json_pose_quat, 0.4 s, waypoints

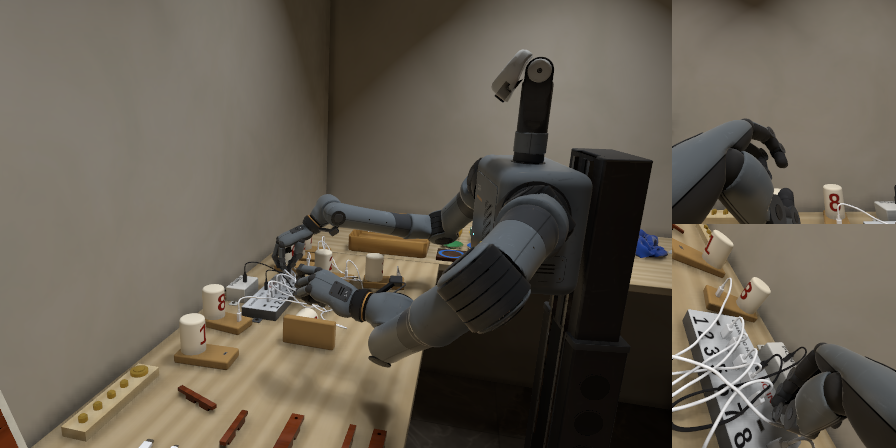R 624 -327 80, 17 -3 -99, 91 39 14, 0, tips 16 40 123, 24 51 124, 6 55 124, -14 43 56. L 503 85 183, 63 -62 -47, -70 -20 -68, 12, tips 17 -26 108, 26 -67 109, 6 -44 75, -13 -40 66. Base. Camera 357 1090 607, 8 -96 -26, -100 -9 3
{"right": {"position": [0.624, -0.327, 0.080], "rotation": [0.079, 0.549, 0.831, 0.033], "gripper": 0.000, "thumb": [0.016, 0.040, 0.123], "index": [0.024, 0.051, 0.124], "middle": [0.006, 0.055, 0.124], "ring": [-0.014, 0.043, 0.056]}, "left": {"position": [0.503, 0.085, 0.183], "rotation": [0.028, -0.578, 0.632, -0.516], "gripper": 0.012, "thumb": [0.017, -0.026, 0.108], "index": [0.026, -0.067, 0.109], "middle": [0.006, -0.044, 0.075], "ring": [-0.013, -0.040, 0.066]}, "base": [0.000, 0.000, 0.000]}

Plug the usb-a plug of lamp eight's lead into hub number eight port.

{"right": {"position": [0.622, -0.327, 0.076], "rotation": [0.075, 0.553, 0.829, 0.030], "thumb": [0.021, 0.068, 0.109], "index": [0.023, 0.037, 0.118], "middle": [0.006, 0.039, 0.115], "ring": [-0.013, 0.043, 0.056]}, "left": {"position": [0.502, 0.085, 0.183], "gripper": 0.013, "index": [0.026, -0.066, 0.109], "middle": [0.006, -0.044, 0.074]}}
